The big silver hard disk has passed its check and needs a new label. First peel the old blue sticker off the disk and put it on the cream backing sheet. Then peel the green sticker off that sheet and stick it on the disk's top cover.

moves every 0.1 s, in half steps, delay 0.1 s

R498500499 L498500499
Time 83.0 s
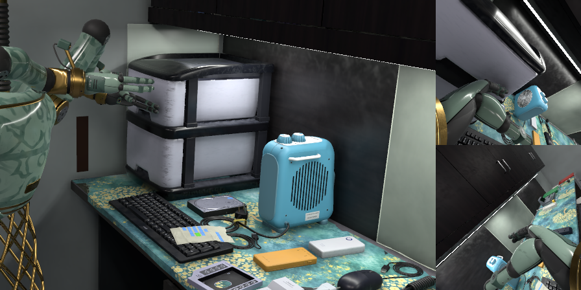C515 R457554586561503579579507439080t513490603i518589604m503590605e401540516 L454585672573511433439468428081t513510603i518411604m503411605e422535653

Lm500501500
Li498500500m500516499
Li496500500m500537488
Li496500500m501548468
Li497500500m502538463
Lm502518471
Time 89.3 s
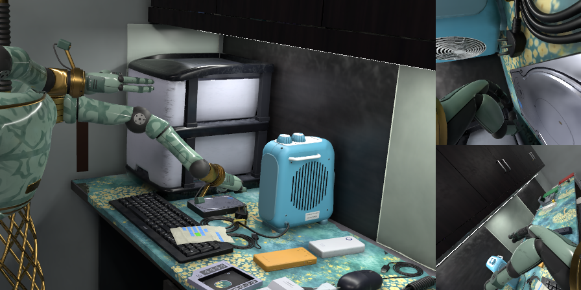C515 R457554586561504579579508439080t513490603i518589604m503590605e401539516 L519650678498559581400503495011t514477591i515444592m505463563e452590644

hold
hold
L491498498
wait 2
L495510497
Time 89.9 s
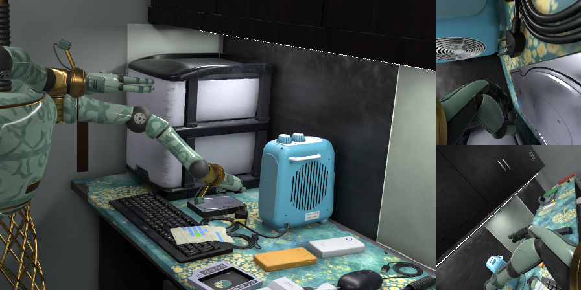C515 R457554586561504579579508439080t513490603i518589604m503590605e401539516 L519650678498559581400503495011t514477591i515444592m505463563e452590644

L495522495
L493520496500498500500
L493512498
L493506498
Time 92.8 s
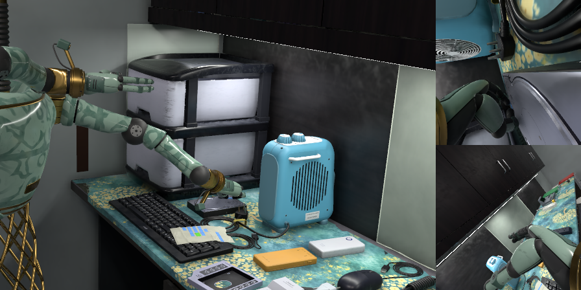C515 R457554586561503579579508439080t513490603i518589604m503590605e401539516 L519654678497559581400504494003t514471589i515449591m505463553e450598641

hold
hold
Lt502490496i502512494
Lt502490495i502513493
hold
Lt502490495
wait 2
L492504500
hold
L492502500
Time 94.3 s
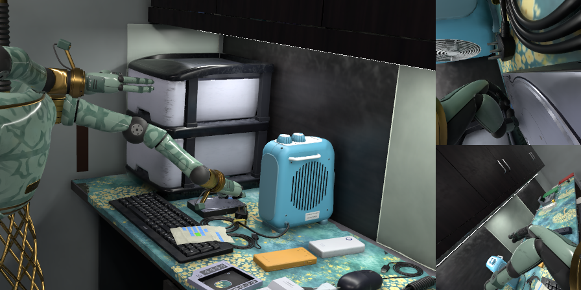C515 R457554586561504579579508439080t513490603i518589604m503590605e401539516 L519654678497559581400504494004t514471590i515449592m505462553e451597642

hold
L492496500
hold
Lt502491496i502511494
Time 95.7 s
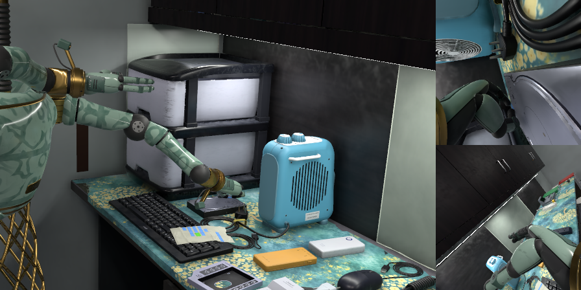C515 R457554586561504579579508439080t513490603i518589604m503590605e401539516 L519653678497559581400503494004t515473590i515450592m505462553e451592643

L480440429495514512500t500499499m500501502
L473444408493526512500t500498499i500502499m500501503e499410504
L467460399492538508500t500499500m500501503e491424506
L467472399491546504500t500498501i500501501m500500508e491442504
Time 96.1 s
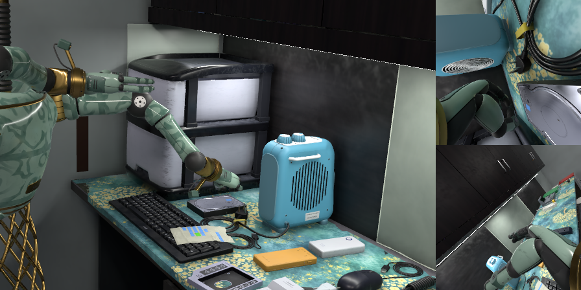C515 R457554586561503579579508439080t513490603i518589604m503590605e401539516 L516644665503562579400497506001t515471589i516453590m505463554e452577643

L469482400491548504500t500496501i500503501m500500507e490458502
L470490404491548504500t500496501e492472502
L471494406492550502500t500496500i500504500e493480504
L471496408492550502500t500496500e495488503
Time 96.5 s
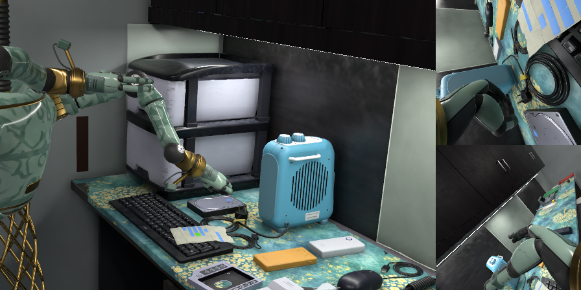C515 R457554586561503579579507439080t513490603i518589604m503590605e401539516 L511639643527567569408496540000t515468590i516455591m506463562e449565645

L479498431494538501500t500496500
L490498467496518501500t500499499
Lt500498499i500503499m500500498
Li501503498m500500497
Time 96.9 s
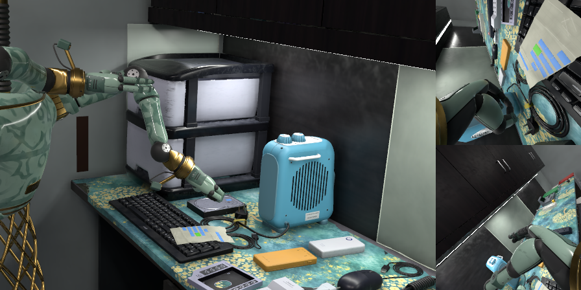C515 R457554586561503579579508439080t513490603i518589604m503590605e401539516 L507639629543570557422497563000t515465591i516456592m506463562e448563646

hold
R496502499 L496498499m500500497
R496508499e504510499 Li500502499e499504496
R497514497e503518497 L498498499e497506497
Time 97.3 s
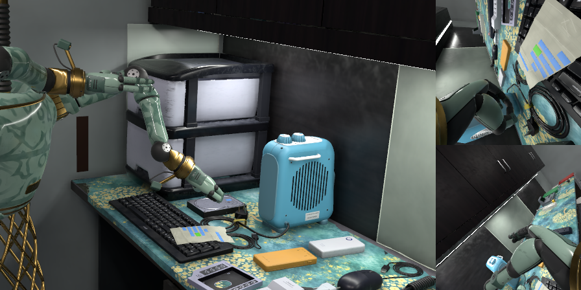C515 R457555586561504579579508439080t513490603i518589604m503590605e401540516 L507639629543570557422497563000t514466591i516457591m506463558e448563646

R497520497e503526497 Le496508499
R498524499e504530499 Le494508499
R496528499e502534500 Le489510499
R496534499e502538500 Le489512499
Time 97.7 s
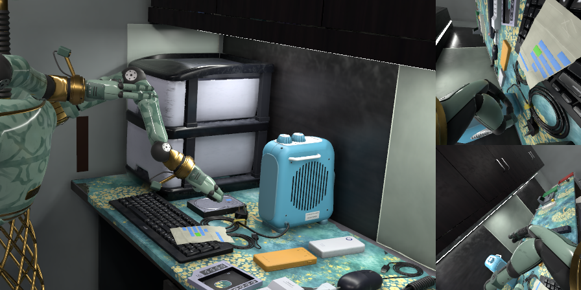C515 R457560586561504579579508439080t513490603i518589604m503590605e401546516 L507639629543570557422497563000t514466591i516457592m506463558e446565646

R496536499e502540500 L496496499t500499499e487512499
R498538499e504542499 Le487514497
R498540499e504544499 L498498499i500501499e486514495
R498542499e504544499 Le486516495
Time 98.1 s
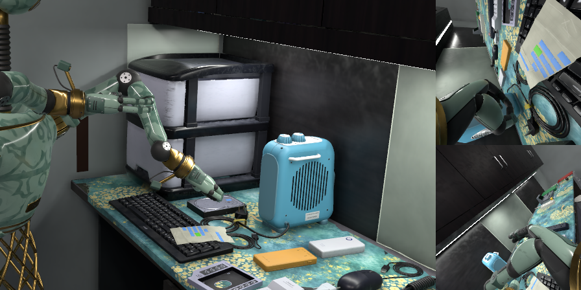C515 R457568586561503579579507439080t513490603i518589604m503590605e401554516 L507638628543570557422497563000t514466590i516457591m506463558e443567647

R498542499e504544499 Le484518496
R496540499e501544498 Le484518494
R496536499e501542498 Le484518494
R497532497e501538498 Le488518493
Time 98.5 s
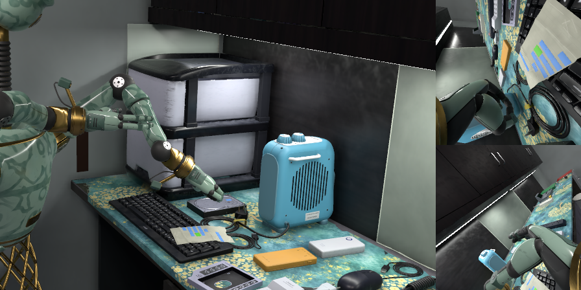C515 R457577586561504579579508439080t513490603i518589604m503590605e401563516 L507638628543570557422497563000t514466590i516457591m506463558e438570646

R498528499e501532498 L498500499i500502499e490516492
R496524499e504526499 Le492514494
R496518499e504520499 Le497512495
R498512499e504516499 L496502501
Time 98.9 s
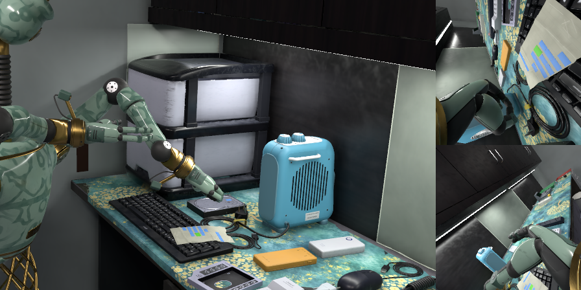C515 R457583586561504579579508439080t513490603i518589604m503590605e401569516 L507638628543570557422497563000t514466590i516457591m506463558e436573646

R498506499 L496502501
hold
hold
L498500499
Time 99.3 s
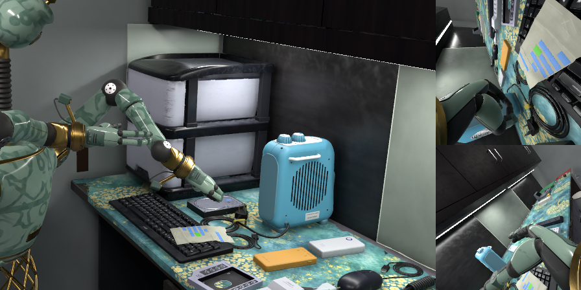C515 R457584586561503579579508439080t513490603i518589604m503590605e401569516 L507639629543570557422497563000t514466590i516457591m506463558e435573646

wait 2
L502480518500488498500t501500500i500500499m500500501
L509456543500474498500t500505501i499494501m500500502
L512460559498460499500t500510501i499488501m500501503
L514484567497452497500t500511501i499488500m500501503
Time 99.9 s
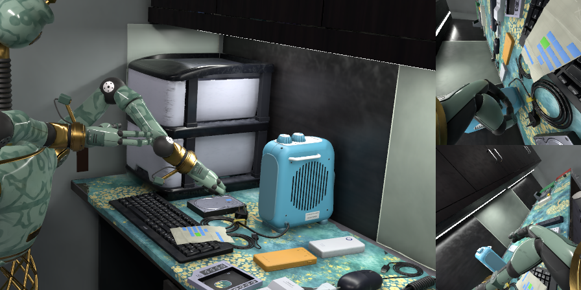C515 R457584586561504579579508439080t513490603i518589604m503590605e401569516 L509633635536570561415498552000t515468591i516454591m506463559e433571644

L515504568497448497500i499492500m500500502
L516514566497448497500t500504499m500499502
L516520566497448497500
L517524568497448497500
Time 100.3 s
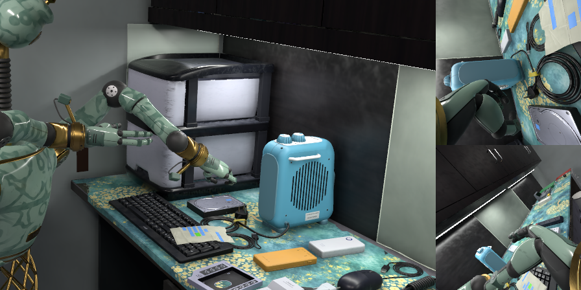C515 R457584586561504579579508439080t513490603i518589604m503590605e401570516 L512634650511572569401501515011t515477591i514444592m506464562e439576642

R496500499 L515530570499448496500
L515534570499448496500
L513544563499454496500
L511554555497464497500
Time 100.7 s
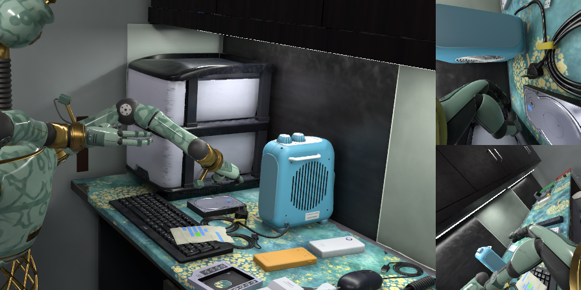C515 R457584586561504579579508439080t513490603i518589604m503590605e401569516 L516641666485573566403503476011t514478590i514444592m506463562e448591640

L508552548500472498500
L501530529500484498500
L496508507
hold
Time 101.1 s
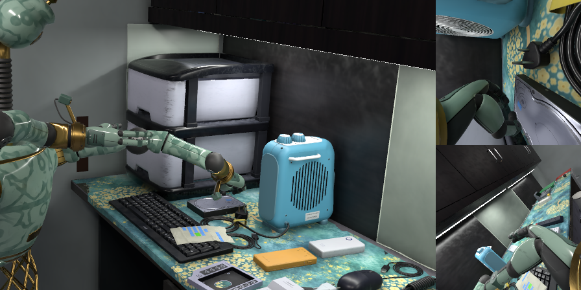C515 R457584586561504579579508439080t513490603i518589604m503590605e401569516 L518651674475574562409503459011t514478590i514444592m506463562e452604640

hold
L493506504
L493514506502498500500
L495514503
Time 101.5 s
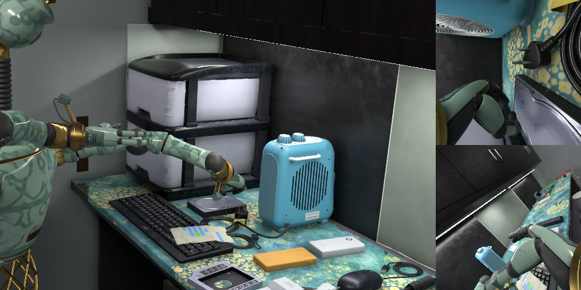C515 R457584586561503579579508439080t513490603i518589604m503590605e401569516 L517652674475574562409503459011t514478590i514444592m506463562e452606640

L494514499500500500500
L493512498
L491508498
L491504498
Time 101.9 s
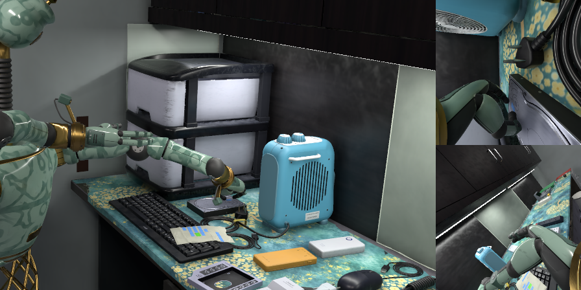C515 R457584586561504579579508439080t513490603i518589604m503590605e401569516 L518654675475574562409503459012t514478590i514444592m506463562e453608639

hold
Lt501501501
hold
Lt501497501i500504500
Lt501496501i501505500
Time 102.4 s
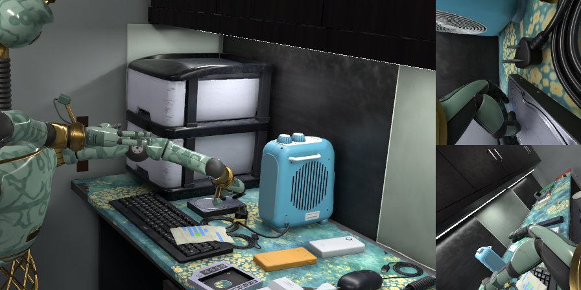C515 R457584586561503579579508439080t513490603i518589604m503590605e401570516 L518654675475574562409504459011t514477590i514444592m506463562e453609639

Li501505500
Li501505500
Lt501498500i501505500
Li500505500
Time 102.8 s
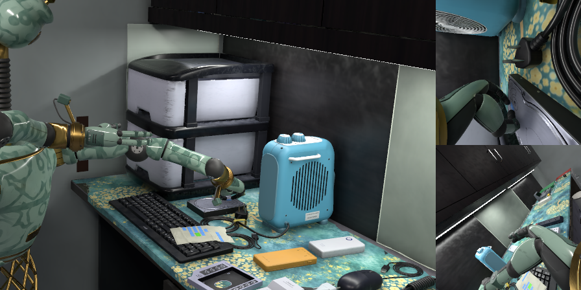C515 R457584586561503579579508439080t513490603i518589604m503590605e401570516 L517654675475574562409504459005t514474590i515449592m506463562e453609639

Lt500503500i500505500
Lt501501499i500501499
Lt501498499i501503498m500500499
Lt501495498i501505497m500500497
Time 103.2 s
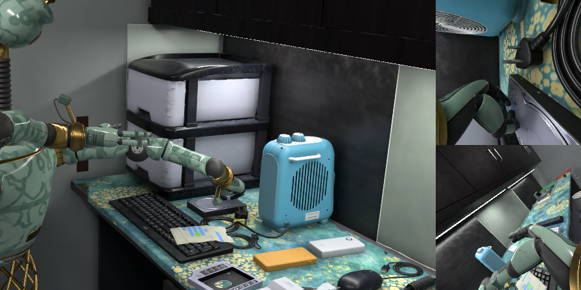C515 R457584586561503579579508439080t513490603i518589604m503590605e401570516 L518654675475574562409504459005t514475590i515451591m506463562e453609639

Li501505498
L494504499m500500497
Lm500500497
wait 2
L494502499m500500497
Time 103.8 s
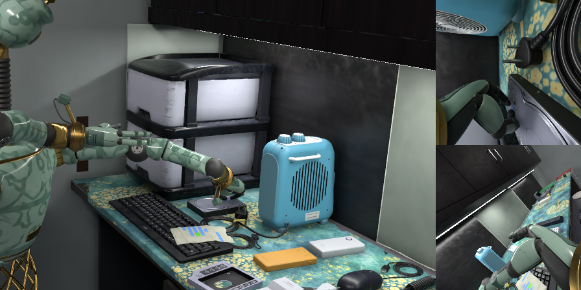C515 R457584586561503579579508439080t513490603i518589604m503590605e401570516 L517654675475574562409504459004t514474590i515451591m506463557e453609639

hold
L494500499
Lm500500498
L494498499
hold
L494496499i501504498m500499499
Lt501497499
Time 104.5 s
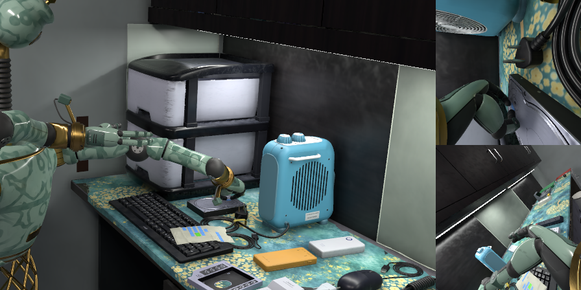C515 R457584586561504579579508439080t513490603i518589604m503590605e401570516 L518654675475574562409503459005t514474590i515451592m506463553e453609639

L491494498t500498499i500502499m500500501
L491494498m500501502
L491494498t500498500i500502500m500501503
L491496498t500498500i500502500
